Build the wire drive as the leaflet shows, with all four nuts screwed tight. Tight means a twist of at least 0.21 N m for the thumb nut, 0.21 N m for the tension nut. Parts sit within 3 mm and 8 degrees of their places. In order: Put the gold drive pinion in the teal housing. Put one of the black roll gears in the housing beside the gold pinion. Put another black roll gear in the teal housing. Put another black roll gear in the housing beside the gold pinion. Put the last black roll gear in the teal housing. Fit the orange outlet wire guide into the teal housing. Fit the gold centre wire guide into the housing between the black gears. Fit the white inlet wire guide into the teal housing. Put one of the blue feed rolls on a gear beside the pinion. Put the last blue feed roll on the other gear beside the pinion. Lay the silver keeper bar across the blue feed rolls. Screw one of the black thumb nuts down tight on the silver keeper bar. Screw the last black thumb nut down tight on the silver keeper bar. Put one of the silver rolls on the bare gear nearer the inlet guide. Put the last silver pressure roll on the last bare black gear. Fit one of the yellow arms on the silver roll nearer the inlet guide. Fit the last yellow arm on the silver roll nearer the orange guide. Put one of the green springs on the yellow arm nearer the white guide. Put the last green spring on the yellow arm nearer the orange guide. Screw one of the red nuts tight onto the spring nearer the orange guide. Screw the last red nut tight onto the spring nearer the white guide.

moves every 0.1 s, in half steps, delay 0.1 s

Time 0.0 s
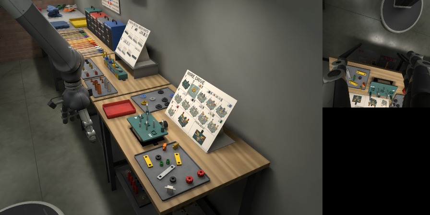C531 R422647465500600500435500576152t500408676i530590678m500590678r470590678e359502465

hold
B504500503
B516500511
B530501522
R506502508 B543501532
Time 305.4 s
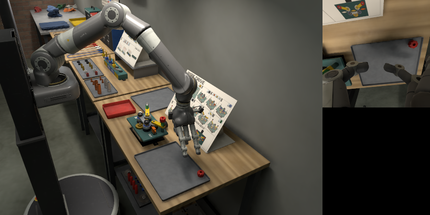C531 R528685489499600499547499412036t500469658i530624657m500529660r470624657e457558525

R547528427500406498500
R547528427500406498500
R547528429500408498500
R545526431500412498500
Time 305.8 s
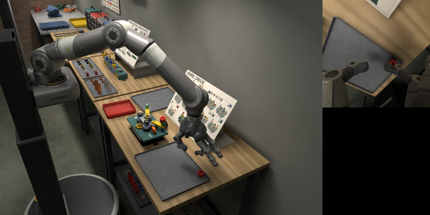C531 R538691473500600500594500465036t500469658i530624657m500529660r470624657e460573508

R540528440500424498500
R531532454500442496500
R520528471500464496500
R509512489498484498500
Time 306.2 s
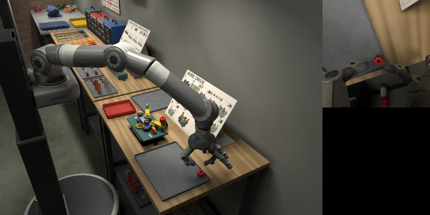C531 R545698462501600501599499510036t500469658i530624657m500529660r470624657e461590499

R502502498
hold
hold
hold
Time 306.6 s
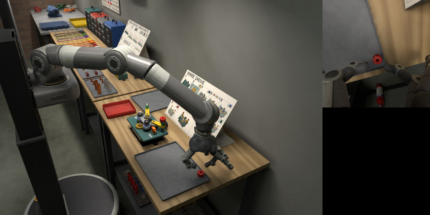C531 R545698462502600500599498512036t500469658i530624657m500529660r470624657e461591499

hold
R502498502
hold
R500500502
hold
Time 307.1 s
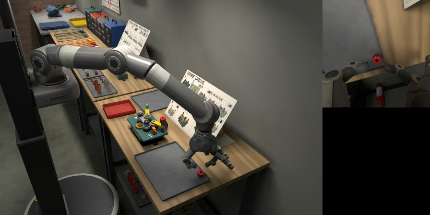C531 R546698462502600500599498512036t500469658i530624657m500529660r470624657e461591499

hold
R504518498500490500500
R506534496500484500500
R504540498502488500500
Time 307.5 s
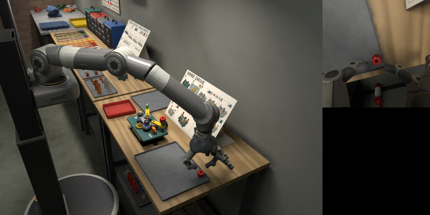C531 R546702462501600500598499518036t500469658i530624657m500529660r470624657e461595499

R502530498
R500516500
R500506500
hold
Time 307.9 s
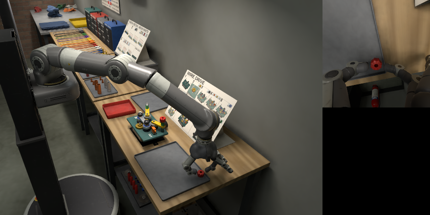C531 R547706462502600501598498520036t500469658i530624657m500529660r470624657e462600498

hold
Rt500504500m500495500
Rt500512500m500488500
Rt500502499i500499501m500496498r500499501
Rt500501500i500501500m500498500r500501500
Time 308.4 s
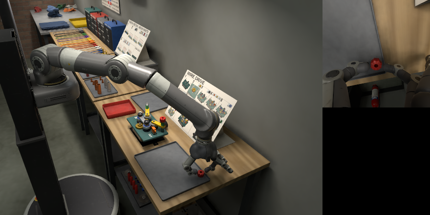C531 R546706462502600501598498520024t500475658i530624657m500523661r470624657e462599498

Rt500499499i500499501m500496498r500500501
Rt500501499i500495505m500494498r500495504
Ri500493506r500494505
Rt500503499i500493506m500495499r500496504
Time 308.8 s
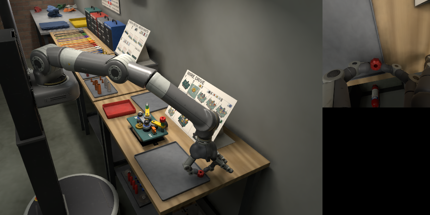C531 R546706462502600501598498520024t500474658i530622659m500521659r470620661e462599498

Ri500496503m500494498r500499500
R500496500t500504499i500495503m500493498r500501499
R500494500t500505498i500495503m500492497r500498502
R500492500t500506497i500493505m500491496r500493505
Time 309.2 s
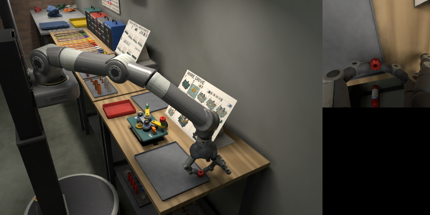C531 R546706462502600501598498520023t500474658i530615665m500520660r470617663e462599498

R500488502500498500500t500507497i500493505m500490496r500494505
R493472510500492500500i500493505
R486454523500484500500t500508497i500494504m500489495r500496502
R473446542498470500500t500509496i500495503m500487494r500499500
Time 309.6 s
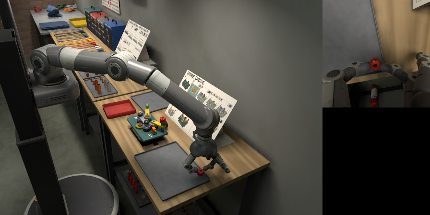C531 R546701463502600501597498524023t500474658i530607670m500520660r470611668e461590499

R462448560500456502500i500496502r500498501
R455450575500446502500t500509496i500497502m500486493r500494503
R446450585500436502500t500510495i500496502m500485492r500492505
R442450594500430502500i500496502r500492504
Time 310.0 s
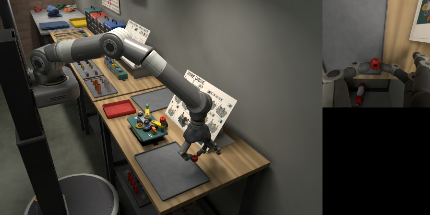C531 R539691475502600501586498552023t500474658i530603673m500520661r470608670e457571503

R440450596500428502500r500493504
R440452596502428502500i500497501
R442452596502428502500i500497501r500495502
R442452596500428502500i500496501r500497501
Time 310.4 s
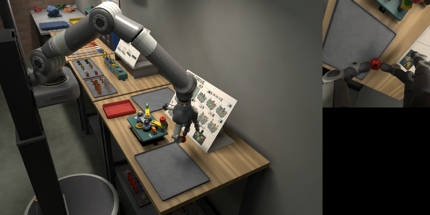C531 R524679498502600501540498592023t500474658i530598675m500520661r470598675e445546510

R441452598500428502500
R441458598500428502500
R439466598500426504500
R437480602502424504500
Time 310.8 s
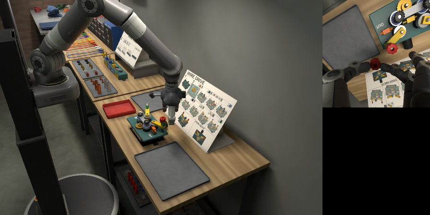C531 R511669519501600501486499599023t500474658i530594676m500520661r470596676e435534516

R437492604502424502500
R437500604500424502500
R437502604500422502500
R437502604502424502500
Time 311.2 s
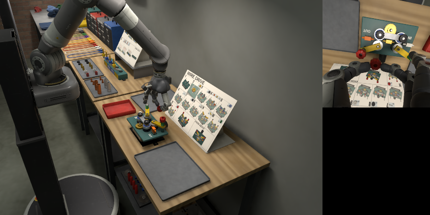C531 R498668539500600501438499579023t500474658i530594676m500520661r470596676e431529520

R437504600502426502500
R448506583500438500500
R462512562500456500500r500499500
R478512537502474502500
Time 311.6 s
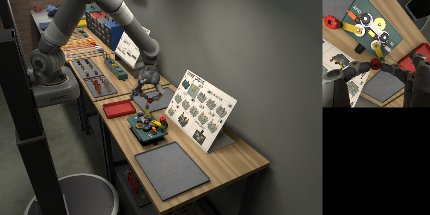C531 R484669562499600500405499531023t500474658i530594676m500520661r470596676e430527526

R491508513
R500502502502498500500
hold
hold
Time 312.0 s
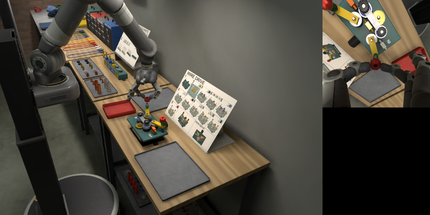C531 R482671566498600501403498523023t500474658i530594676m500520661r470594676e430527526

R500504498
R498508496
R498510496
R498512498
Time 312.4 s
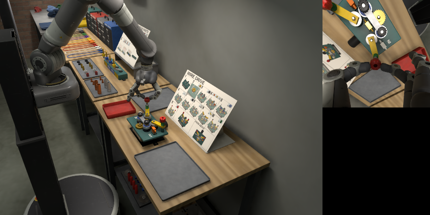C531 R482672565498600501403498523023t500474658i530594676m500520661r470594676e431528526

R500516500
R500516500
R500510502
hold
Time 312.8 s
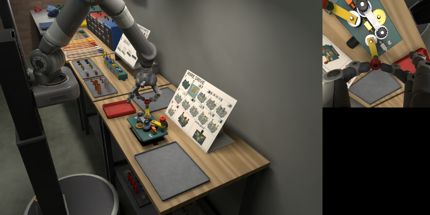C531 R482675565498600501403498523023t500474658i530594676m500520661r470594676e433529527

hold
R502500502498544498500
R504500502498588498500
R504500502498606498500
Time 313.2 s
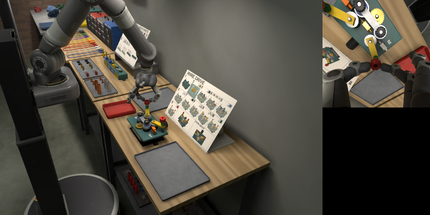C531 R482675565499600500407499536023t500474658i530594676m500520661r470595676e433529528

R504500502500612498500
R504500500500614500500
R504500498500614500500
R504500498498614500500
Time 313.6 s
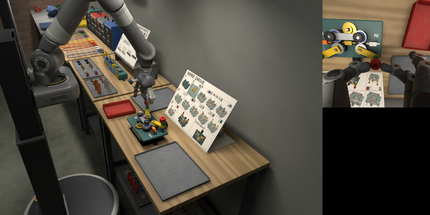C531 R482675566500600501475499597023t500474658i530594676m500520660r470595676e430527538

R504500498498616500500
R502500496500616500500
R502500496500614500500
R500500496500614500500
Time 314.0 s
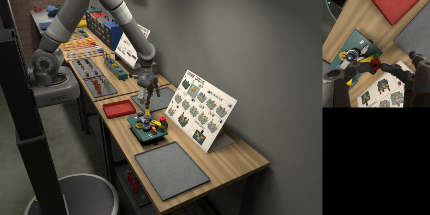C531 R482675566500600501559500581023t500474658i530594676m500521660r470595676e428526547

R500500496500614500500
R498500496498614500500
R498500496498614500500
R498500498500614500500
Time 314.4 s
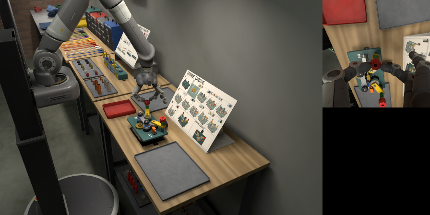C531 R483675566500600500600500507023t500474658i530594676m500521660r470595676e426526555

R496500498500614500500
R496500498500614502500
R496500500500614502500
R496500500500614500500
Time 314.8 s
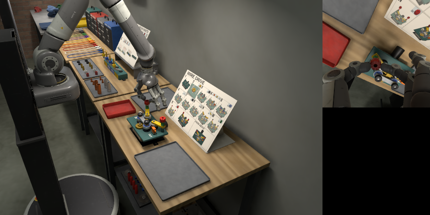C531 R483675565500600500569500428023t500474658i530594676m500521660r470595676e424527564

R496500502500614500500
R496500502500614500500
R496500504500614500500e487512543
R498500504500614500500
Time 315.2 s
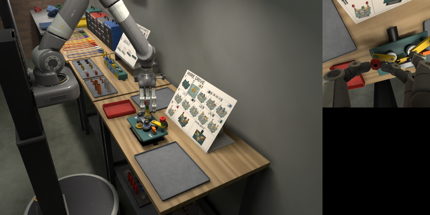C531 R483675565500600500489500401023t500475658i530594676m500521660r470595676e421529573

R498500504500610500500
R500500504500574500500
R500500504500530500500
hold
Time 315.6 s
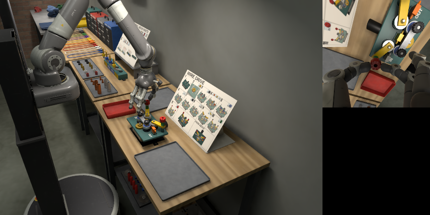C531 R483675565500600500430500429023t500475658i530594676m500521661r470595676e419532580

hold
R500500500500500500500
hold
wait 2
R500500504500496500500t500506497m500488494
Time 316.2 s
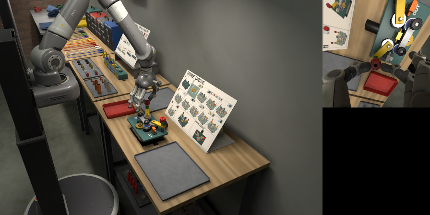C531 R483675565500600500429500429023t500475658i530594676m500521661r470595676e419532580

R500500504500490500500t500502499m500496498
R500500506500484500500t500499500m500501500
R500500504500474500500t500497500m500502500
R500500502500442500500m500502500
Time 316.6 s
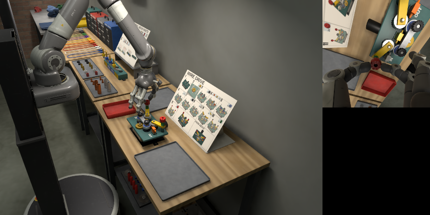C531 R482675565500600500436500423024t500475658i530594676m500522661r470595676e419531579

R500500500500408502500t500498500
R500500498500394502500i500502499m500502500r500502499
R502500500502392500500
R500500500502392500500i500512494r500512494
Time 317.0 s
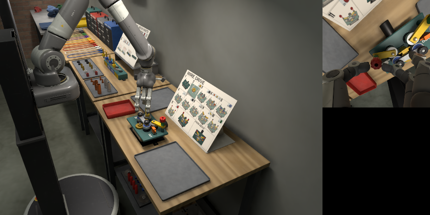C531 R483675565500600499500499400028t500472658i530595675m500524661r470595676e422528570

R500500498500392500500t500501500i500519489r500520489
R500498500500392500500i500517490m500499500r500520488
R500498502500392500500i500513491m500499499r500516489
R498500500500392500500t500501500i500509494r500510492
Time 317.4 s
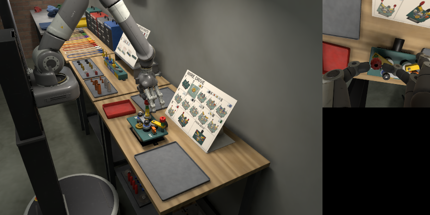C531 R483675565501600500575499433028t500473658i530613666m500524661r470615665e424526561

R500500498500392502500i500508495r500507494
R500500498500392502500i500506495
R500500500502392500500i500504497
R500500500502394500500r500501499
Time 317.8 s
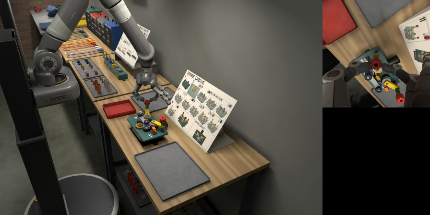C531 R483675565500600500599500511027t500474658i530622659m500524660r470624658e426526552

R500500500500394500500
R500500500500392500500
R500500500500392500500
R500500498500394500500
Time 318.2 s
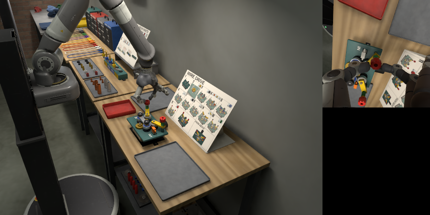C531 R483675566500600500558500581027t500474658i530624657m500524660r470624657e428526545

R500500500500392500500
R500500500500392500500
R500500500500394500500
R500500500500392500500
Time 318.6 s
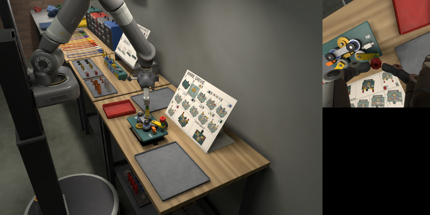C531 R483675565500600500479500598027t500474658i530624657m500524660r470624657e430527537

R500500500500392500500
R500500500500392500500
R500500500500400500500
R500500500500440500500
